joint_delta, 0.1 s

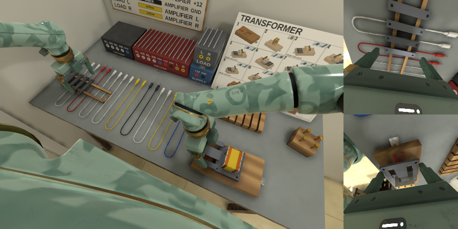R joints 95 -9 -121 95 -120 101 -17, 328 -8 73, 1 -42 -91, 100 1 0, 96. L joints 93 78 -120 76 116 -67 -79, 394 587 52, 0 0 -100, 100 -6 0, 110. Torso joints 335. Base. Head 25 60. Camera 128 29 575, 46 22 -86, 43 -90 0

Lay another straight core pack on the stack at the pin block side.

R501500500501500501501489 L489494500490499514490500 B500500500 E501500
